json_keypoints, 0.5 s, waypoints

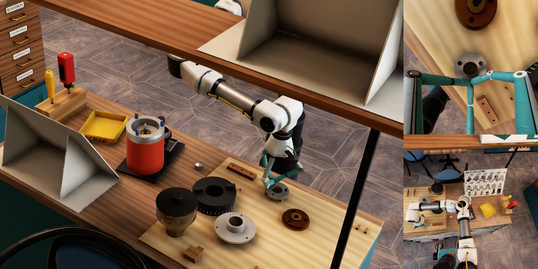R 392 134 857, 0 0 -100, 49 -87 0, 2, tips 0 -7 166, 8 3 167, -7 3 167. Base. Camera 1653 625 1991, -70 -42 -58, -55 83 6
{"arm": {"points": [391.9, 134.4, 976.6, 386.5, 143.8, 856.5, 397.5, 124.2, 856.6], "thumb": [0.0, -6.8, 165.8], "index": [7.5, 2.9, 167.0], "middle": [-7.3, 3.3, 166.6]}, "base": [0.0, 0.0, 0.000]}

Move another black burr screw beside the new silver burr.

{"arm": {"points": [392.9, 132.9, 972.2, 388.1, 141.2, 852.2, 397.9, 123.7, 852.3], "thumb": [0.0, -3.7, 164.3], "index": [3.5, 1.0, 164.8], "middle": [-3.3, 1.2, 163.6]}, "base": [0.1, -0.2, 0.000]}
